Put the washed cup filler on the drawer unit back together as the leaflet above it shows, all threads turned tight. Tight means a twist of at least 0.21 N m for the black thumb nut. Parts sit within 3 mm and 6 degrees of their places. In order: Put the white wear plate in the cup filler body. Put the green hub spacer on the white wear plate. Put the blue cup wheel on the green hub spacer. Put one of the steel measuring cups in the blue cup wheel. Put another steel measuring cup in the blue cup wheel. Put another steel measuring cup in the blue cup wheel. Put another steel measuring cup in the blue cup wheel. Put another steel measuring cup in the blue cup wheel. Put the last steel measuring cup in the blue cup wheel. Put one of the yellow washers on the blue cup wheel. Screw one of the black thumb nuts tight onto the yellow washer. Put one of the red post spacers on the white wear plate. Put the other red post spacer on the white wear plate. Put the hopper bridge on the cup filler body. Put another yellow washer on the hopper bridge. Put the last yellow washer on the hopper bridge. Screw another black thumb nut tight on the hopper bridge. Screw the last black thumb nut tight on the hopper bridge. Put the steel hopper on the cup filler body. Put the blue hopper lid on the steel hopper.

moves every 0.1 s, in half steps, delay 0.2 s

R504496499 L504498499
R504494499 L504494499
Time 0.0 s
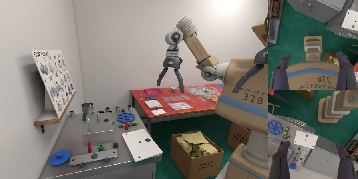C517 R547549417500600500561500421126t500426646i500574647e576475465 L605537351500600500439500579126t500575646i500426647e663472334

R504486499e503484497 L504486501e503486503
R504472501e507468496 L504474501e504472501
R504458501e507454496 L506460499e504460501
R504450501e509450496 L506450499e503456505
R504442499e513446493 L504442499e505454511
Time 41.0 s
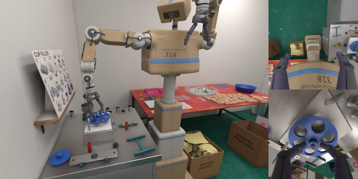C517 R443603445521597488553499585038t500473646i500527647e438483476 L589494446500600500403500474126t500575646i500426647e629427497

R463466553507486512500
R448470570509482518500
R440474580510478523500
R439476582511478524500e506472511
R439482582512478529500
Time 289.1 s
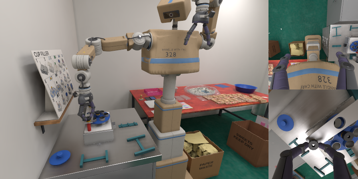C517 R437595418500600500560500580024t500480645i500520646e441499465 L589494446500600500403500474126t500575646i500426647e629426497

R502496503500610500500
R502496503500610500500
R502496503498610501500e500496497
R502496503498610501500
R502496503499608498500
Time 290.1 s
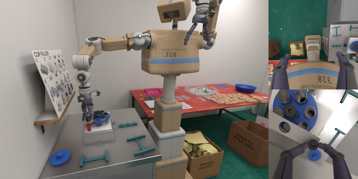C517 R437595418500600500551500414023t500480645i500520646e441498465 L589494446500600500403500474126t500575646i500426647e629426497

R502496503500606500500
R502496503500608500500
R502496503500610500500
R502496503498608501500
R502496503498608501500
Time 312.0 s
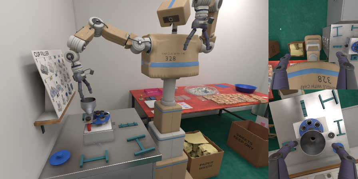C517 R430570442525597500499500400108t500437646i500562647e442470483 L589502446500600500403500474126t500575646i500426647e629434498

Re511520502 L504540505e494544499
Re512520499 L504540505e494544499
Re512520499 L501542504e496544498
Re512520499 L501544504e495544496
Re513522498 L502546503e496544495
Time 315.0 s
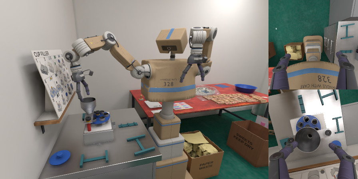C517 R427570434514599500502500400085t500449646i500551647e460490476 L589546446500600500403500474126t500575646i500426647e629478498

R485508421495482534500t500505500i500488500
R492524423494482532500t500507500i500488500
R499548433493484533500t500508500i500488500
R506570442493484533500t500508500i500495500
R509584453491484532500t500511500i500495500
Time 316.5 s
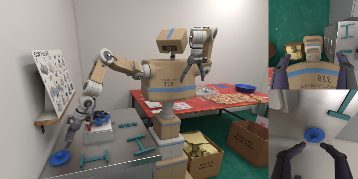C517 R416617392457587478546500411039t500471646i500528647e458515447 L589546446500600500403500474126t500575646i500426647e629478499

hold
R501496504
hold
R501498504
R498504501
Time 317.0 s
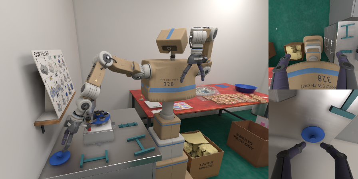C517 R414619390457587476549500413039t500471646i500528647e457519446 L589546446500600500403500474126t500575646i500426647e629478499

R493512500
R486524498498500501500
R484530495
R486528495
R490520497
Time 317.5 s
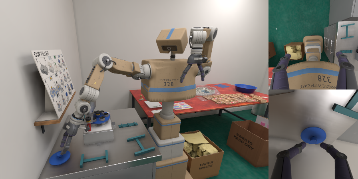C517 R411623389456587475549500413040t500471646i500528647e457522445 L589546446500600500403500474126t500575646i500426647e629478499

R493512498
R496508501
R498502501
hold
hold
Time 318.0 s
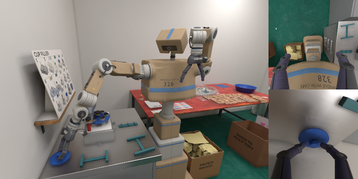C517 R409629388456587475549500413040t500471646i500528647e457528442 L589546446500600500403500474126t500575646i500426647e629478499

Rt500505500i500495500
hold
Rt500505500i500495500
Rt500505500i500495500
Rt500505500i500495500
Rt500505500i500495500
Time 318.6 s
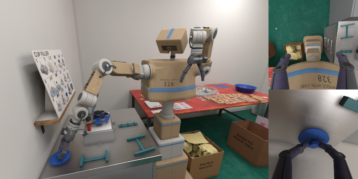C517 R409629387456586475549500413028t500478646i500522647e457528442 L589546446500600500403500474126t500575646i500426647e629478499

Rt500505500i500495500
Rt500502499i500496498
Rt500504498i500491497
Rt500508497i500486495
R502494503
R502484503t500509497
R507472502500498500500
R523458500498492501500
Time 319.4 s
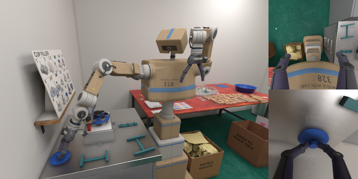C517 R409629387456586475549500413020t500481646i500518646e457528442 L589546446500600500403500474126t500575646i500426647e629478499

R542448499498484504500e505452514
R559436498496474505500e509438521
R568426501496466505500
R566422508498462504500
R557422512500462503500
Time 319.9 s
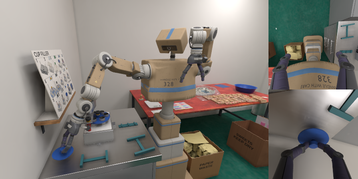C517 R418616386458585467561499421020t500481646i500518646e458514449 L589547446500600500403500474126t500575646i500426647e629478499

R542424519498462501500
R530426523500462500500e500446560
R521428527500460500500e503450563
R512430529502460499500
R506430531502460499500e490476573
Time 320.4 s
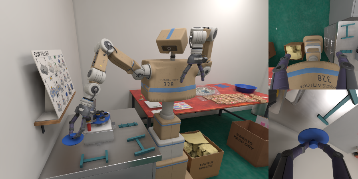C517 R429599389469583454582500443020t500481646i500518646e458501461 L589546446500600500403500474126t500575646i500426647e629478499

R501432532502460499500e486486571
R499436531502460499500e484496568
R494438532503462500500e489498556
R491442534504460499500e492500549
R491446537504460499500e491504542
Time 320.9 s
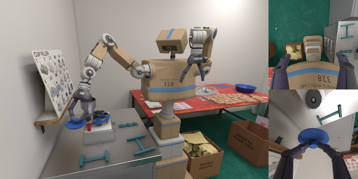C517 R431583396487584447597499475020t500481646i500518646e456494480 L589546446500600500403500474126t500575646i500426647e629478498

R490450540503462500500e494502535
R487454542503462500500
R487460545503462500500
R489468548503462500500
R492474546502462499500
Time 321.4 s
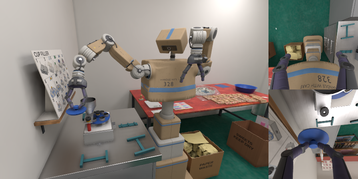C517 R429570406506585448599500510020t500481646i500518646e455493492 L589546446500600500403500474126t500575646i500426647e629478498

R493478548500460500500
R496484548501462502500
R499488551501462502500
R503492553503462500500
R505496556502460499500
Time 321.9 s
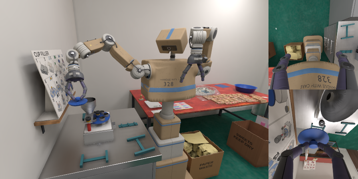C517 R427564418522586454590500544020t500481646i500518646e456493495 L589546446500600500403500474126t500575646i500426647e629478498

R506500558500460500500
R508504560500462500500
R510504560500462500500
R512506559500462500500
R509506548500470500500
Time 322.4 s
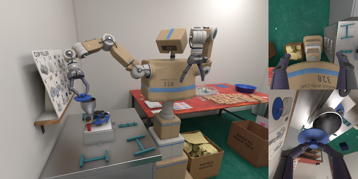C517 R428564432536586465569500572020t500481646i500518646e456492496 L589546446500600500403500474126t500575646i500426647e629478498

R507504535502480499500
R504500519503490500500
hold
hold
hold
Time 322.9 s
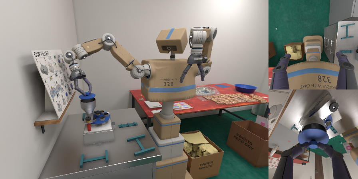C517 R430566443543586475551500586020t500481646i500518646e457491495 L589546446500600500403500474126t500575646i500426647e629478498

R502502503
R504510502498500501500
R504516502
R502516503
R502516503
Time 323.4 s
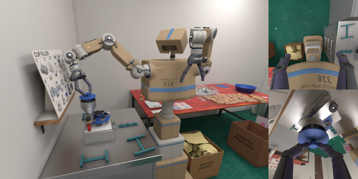C517 R430568443543587475551500586020t500481646i500518646e456492495 L589546446500600500403500474126t500575646i500426647e629478498

R502514503
hold
R502500503
hold
hold
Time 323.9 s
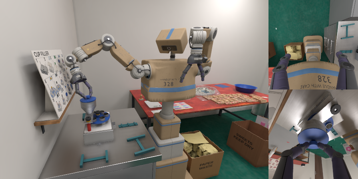C517 R430571443543587475551500586020t500481646i500518646e456492494 L589546446500600500403500474126t500575646i500426647e629478498

R500498503
hold
R502500503502500503500
R504498502504500505500
R504496502505500506500
R506496501505500506500
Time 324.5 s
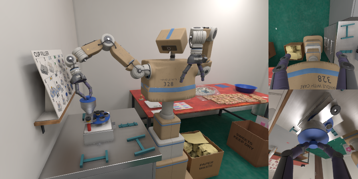C517 R430572443542587476551500586020t500481646i500518646e456492494 L589547446500600500403500474126t500575646i500426647e629478498

R504498502502500506500
hold
hold
hold
Rt500505498i500494498
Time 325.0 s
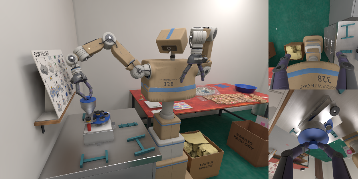C517 R430572443538590478551500586020t500481646i500518646e458490492 L589546446500600500403500474126t500575646i500426647e629478498

Rt500499500i500499500
Rt500498500i500502500
Rt500496500i500504500
Rt500493500i500507500
hold
Rt500497500
Ri500501500
R502490503
R502478503
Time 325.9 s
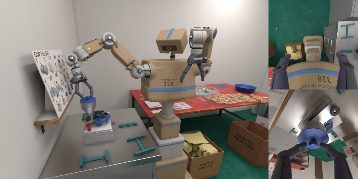C517 R430572443538590478551500586036t500473646i500526647e458490492 L589546446500600500403500474126t500575646i500426647e629478498

R502458503
R502438503
R502434503
R501448502
R501468502
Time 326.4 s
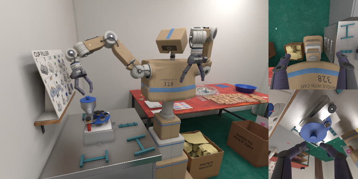C517 R430561443538590477551500586036t500473646i500526647e461487494 L589546446500600500403500474126t500575646i500426647e629478498

hold
hold
hold
hold
R505492496t500493500i500507500
R509482488
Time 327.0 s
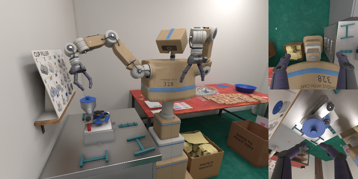C517 R430558442538590478551500586036t500473646i500526647e462487494 L589546446500600500403500474126t500575646i500426647e629478498

R512468476
R517454467
R521446459
R522442453e501500469
R521444454e502500463
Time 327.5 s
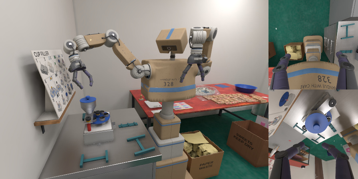C517 R432552437538590478551500586049t500467646i500533647e463486492 L589546446500600500403500474126t500575646i500426647e629478498

R520450460e503500468
R515462471e503500475
R511476484e501502482
R506486495
hold
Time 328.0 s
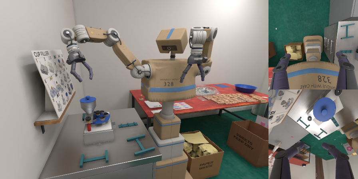C517 R437540426538590478551500586050t500466646i500533647e464485485 L589547446500600500403500474126t500575646i500426647e629478498

hold
hold
hold
hold
hold
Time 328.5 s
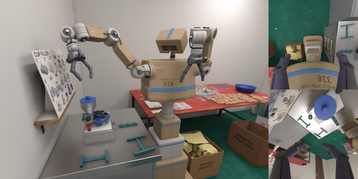C517 R437538425538590478551500586050t500466646i500533647e464485484 L589546446500600500403500474126t500575646i500426647e629478498

hold
hold
hold
hold
hold
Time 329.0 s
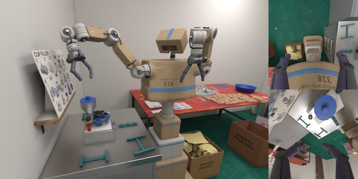C517 R437538425538590478551500586050t500466646i500533647e464485484 L589546446500600500403500474126t500575646i500426647e629478498

done
